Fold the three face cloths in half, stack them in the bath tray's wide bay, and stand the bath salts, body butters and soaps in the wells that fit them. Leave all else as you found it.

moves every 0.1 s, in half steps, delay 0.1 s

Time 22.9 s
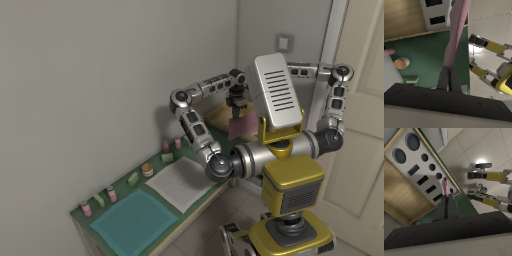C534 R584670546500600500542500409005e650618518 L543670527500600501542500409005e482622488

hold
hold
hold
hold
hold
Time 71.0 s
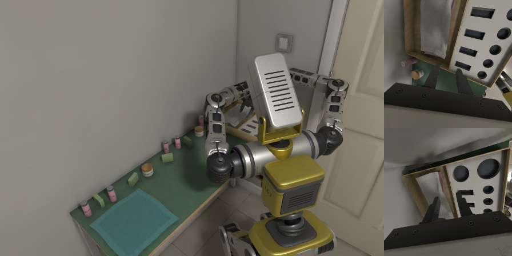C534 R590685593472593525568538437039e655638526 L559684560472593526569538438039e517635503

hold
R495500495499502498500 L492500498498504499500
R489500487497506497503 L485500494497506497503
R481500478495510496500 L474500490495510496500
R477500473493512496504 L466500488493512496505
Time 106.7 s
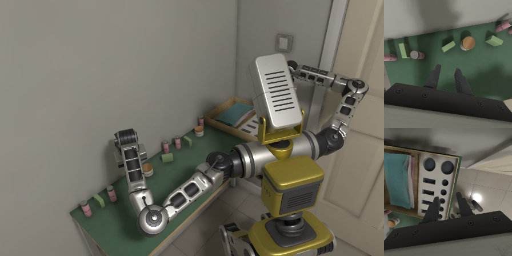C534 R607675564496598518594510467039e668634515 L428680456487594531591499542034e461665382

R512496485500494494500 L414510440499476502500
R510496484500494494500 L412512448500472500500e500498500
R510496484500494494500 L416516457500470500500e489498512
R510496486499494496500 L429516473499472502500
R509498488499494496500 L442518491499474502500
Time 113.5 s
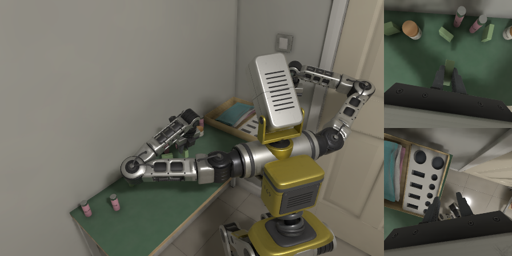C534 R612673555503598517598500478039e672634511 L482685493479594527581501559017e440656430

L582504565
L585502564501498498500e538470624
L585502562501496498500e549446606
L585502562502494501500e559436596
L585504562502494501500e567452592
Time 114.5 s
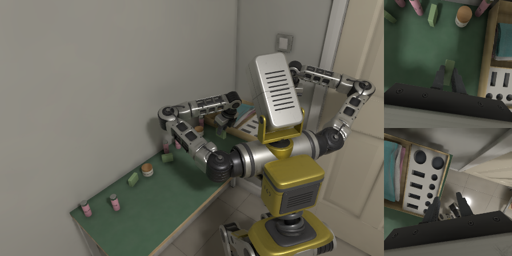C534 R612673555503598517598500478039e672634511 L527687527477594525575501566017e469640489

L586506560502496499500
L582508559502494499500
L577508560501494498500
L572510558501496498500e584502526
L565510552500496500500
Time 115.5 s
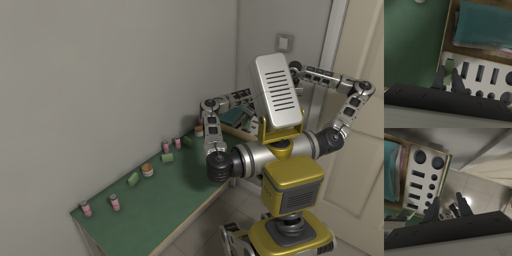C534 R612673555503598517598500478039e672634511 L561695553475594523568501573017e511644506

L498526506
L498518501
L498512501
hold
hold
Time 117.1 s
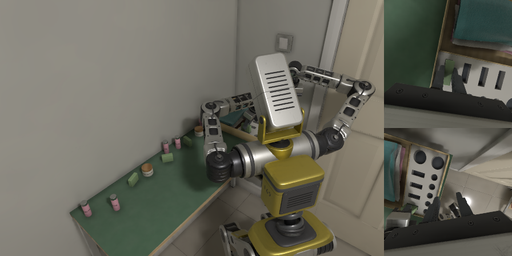C534 R612673555503598517598500478039e672634511 L561701554475594523568500573017e512648507

L500510500
L500508500
L500508500
L500508500
L500506500
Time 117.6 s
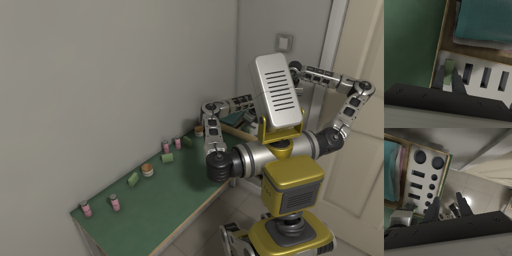C534 R612673555503598517598500478039e672634511 L561704554475594523568500573017e512649507

L500504500
hold
hold
hold
L500500500500500500510
L500500500500500500508
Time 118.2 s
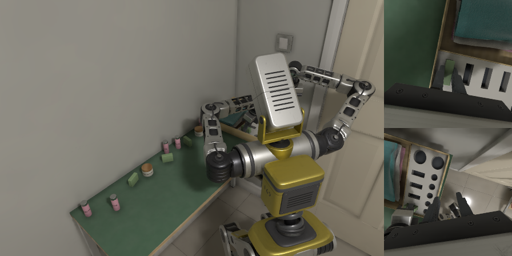C534 R612673555503598517598500478039e672634511 L561704554475594523568500573017e512650507

hold
hold
L501496498
L502490499
L502478499
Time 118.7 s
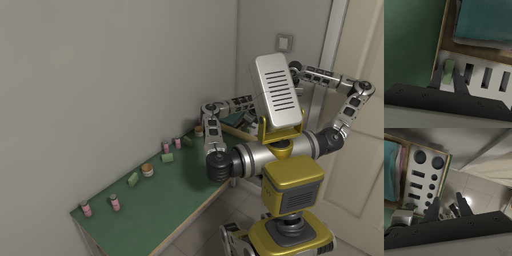C534 R612673555503598517598500478039e672634511 L561704554475594523568500573025e512649507

L505466497e505478497
L505462495e505470495
L505464495e503476495
L503474497e501486496
L502486499e501494498
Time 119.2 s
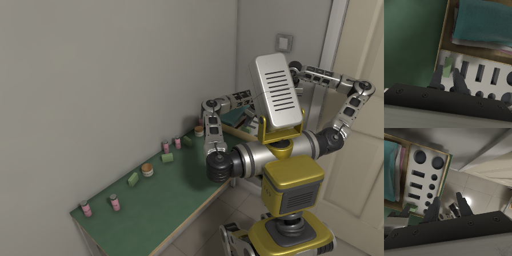C534 R612673555503598517598500478039e672634511 L562695553475594523568500573025e513644507

Le502500501
hold
hold
L493498496
L486496492500498500503
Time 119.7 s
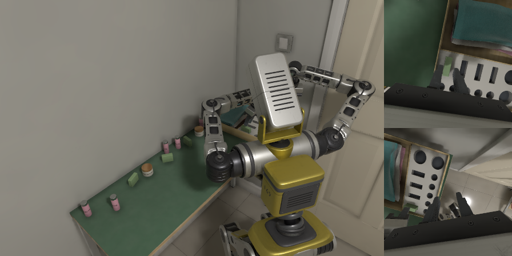C534 R612673555503598517598500478039e672634511 L563694553475594523568500573025e513644506

L475490485
L462484478500498500503
L448478470500496500500
L435474462500496500504
L425476453500496500500e420478475
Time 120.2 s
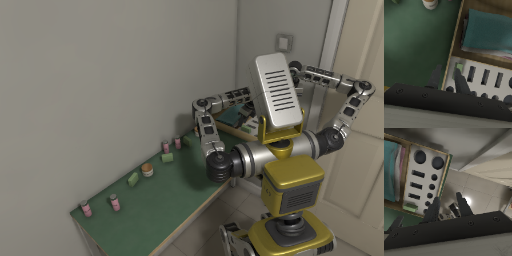C534 R612673555503598517598501478039e672634511 L551690546475594523566500575035e499641504

L418480450500496500505e417464464
L415486447499494502500e416468457
L415490445499494502505e415480453
L416494443498494499500
L416496443498494499504
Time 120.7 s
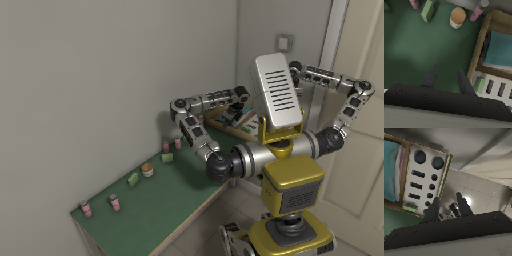C534 R612673555503598517598501478039e672634511 L531686533473594522563499578045e480635495

L416496443499494502500
L416496443499494502505
L416496443498494499500
L416496443498494499505
L416496443499494502500e438510413
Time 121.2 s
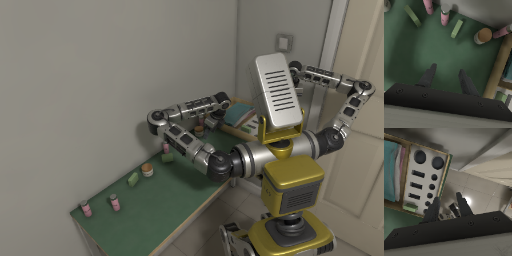C534 R612673555503598517598501478039e672634511 L508685517473594521559499581059e459637478

L415498445499494502504
L415498445498494499500
L415498445498494499503
L415500445499494502500
L415500445499492502500
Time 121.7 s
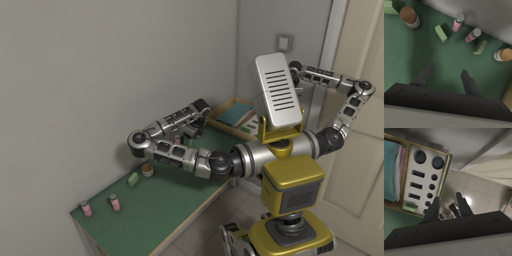C534 R612673555503598517598501478039e672634511 L485684502472594519555500584066e444644452

L415500445500492500500
L415500445500492500500
L416502443499492502500
L416502443499492502500
L415502445498492499500
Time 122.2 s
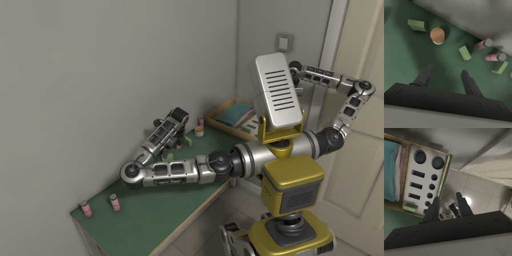C534 R612673555503598517598501478039e672634511 L462685487470594517549500587066e441655423

L415502447498492499500e524542424
L416502449499492502500e525540438
L419504456499492502500
L422506465500492500500
L428508475500492500500e516500469
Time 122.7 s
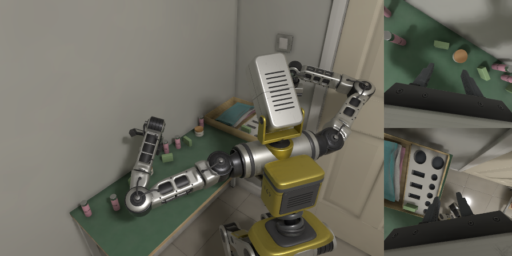C534 R612673555503598517598500478039e672634511 L439685474469594514542500591066e447665403

L439516488499494502500e510498478
L452526502499496502500
L466532510
L477532510
L483530508
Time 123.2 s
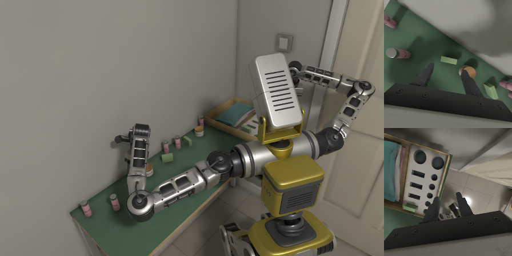C534 R612673555503598517598500478039e672634511 L426692472469594513538500592066e449666398

L488524505
L495516505
L497510503
hold
hold
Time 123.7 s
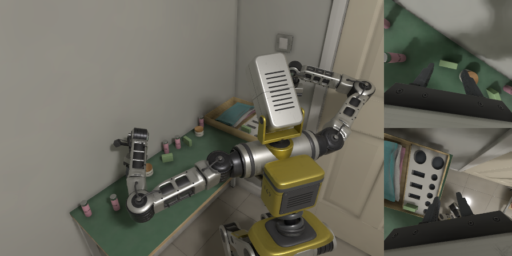C534 R612673555503598517598500478039e672634511 L424697474468594513538500592066e449665398

hold
L498504501
L495508503
L495518505
L492526508
L492532508
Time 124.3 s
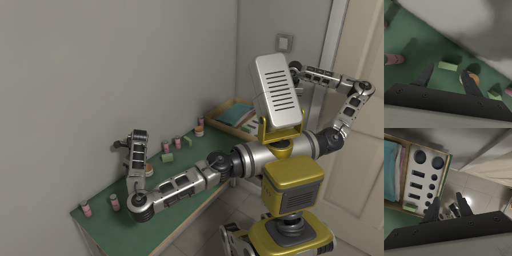C534 R612673555503598517598500478039e672634511 L423699475468594513538500592066e449665398

L492536506
L495532503
L498528501
L498522501
L498518501
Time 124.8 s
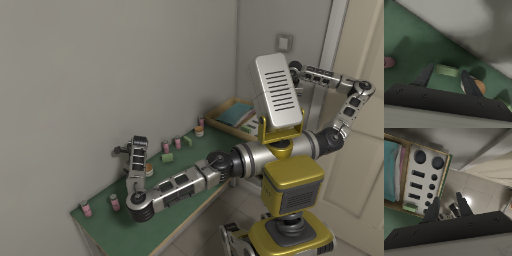C534 R612673555503598517598500478039e672634511 L421708476468594513538500592066e449664398

L498512499
L500506500
hold
L500502500
L500500500500502500494
hold
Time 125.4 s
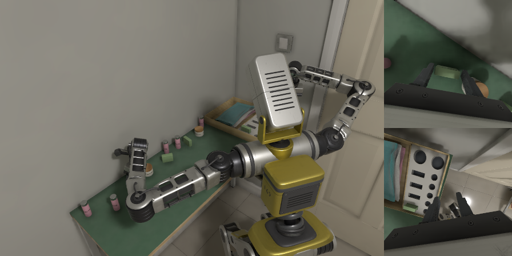C534 R612673555503598517598500478039e672634511 L421710476468594513538500592066e449664398

L500500500502500501494
hold
L500500500500500500494
hold
L500500500
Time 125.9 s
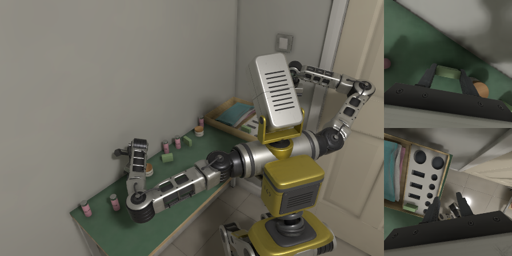C534 R612673555503598517598500478039e672634511 L421710476468594514539500592054e450664397

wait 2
L500492500
L501482498
L503466497e500506500
L507452496500502500500e500506500
L523438492500508500500e502508499
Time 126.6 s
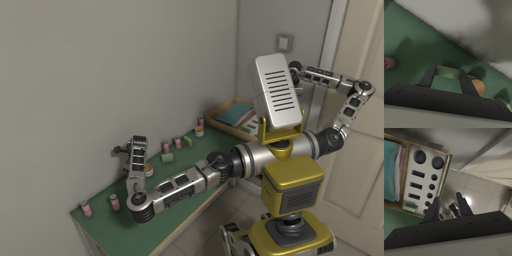C534 R612673555503598517598500478039e672634511 L421705475468594514539500592054e450665397

L540432488500514500500e503508495
L559438489500522500500
L572452494498526499500
L578466508498530499500
L583480524501534498500
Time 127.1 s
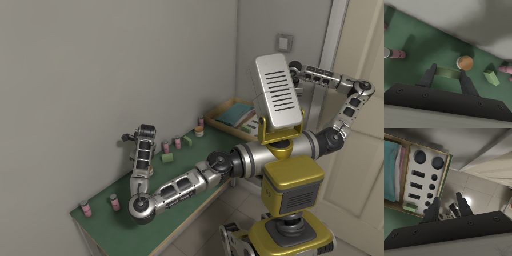C534 R612673555503598517598500478039e672634511 L435689473471594519555500584054e450666396

L587488539501536498500
L591490549500536500500
L593490554500534500500
L593492555501532498500
L590494559501532498500
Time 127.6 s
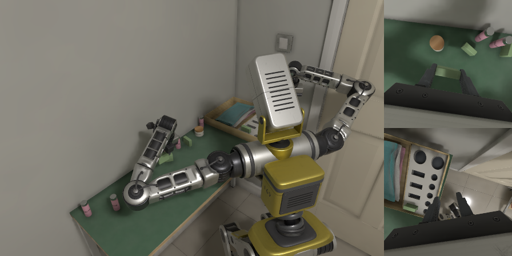C534 R612673555503598517598500478039e672634511 L459686485478594527579500562054e445662406

L589496561501532498500
L589496561500532500500e486460593
L589496561500532500500
L590496559500532500500
L592500557501534498500
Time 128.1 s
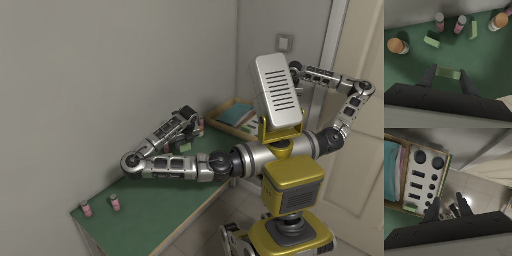C534 R612673555503598517598500478039e672634511 L484685501487594532593500536054e441651431

L590500559502534499500
L590500559502534499500
L590500559501534498500e535476596
L591500557500534500500e540476591
L591502557502534501500e547482589
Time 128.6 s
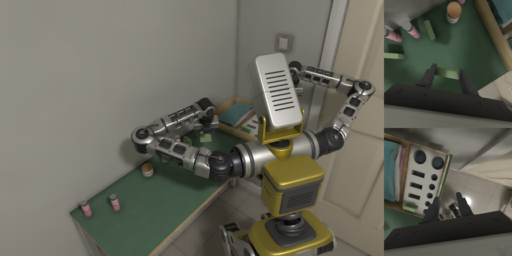C534 R612673555503598517598500478039e672634511 L508685517499594534600500505054e446644459

L590502559502534499500e550490584
L589502561501534498500e554494578
L588502560500534500500e559498573
L586504560500534500500e563500568
L585504562502534499500
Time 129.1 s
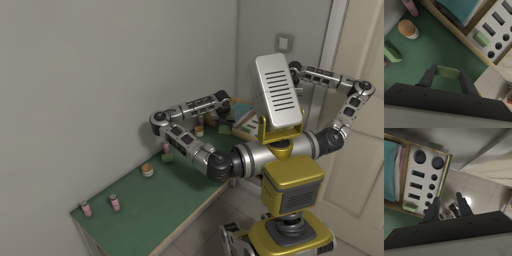C534 R612673555503598517598500478039e672634511 L533686533509594533596500473054e461641482

L585504564502532499500
L584504566501532498500
L580504566500532500500
L574504565502528501500
L567506561502522499500
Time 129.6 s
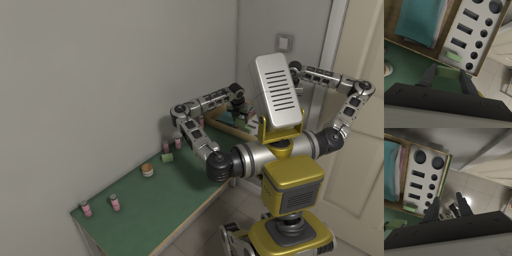C534 R612673555503598517598500478039e672634511 L556687550519594528584499445054e480643498

L559508557502516499500e568504526
L551512551502512501500
L542516544502512501500
L525528529500510500500
L512534516
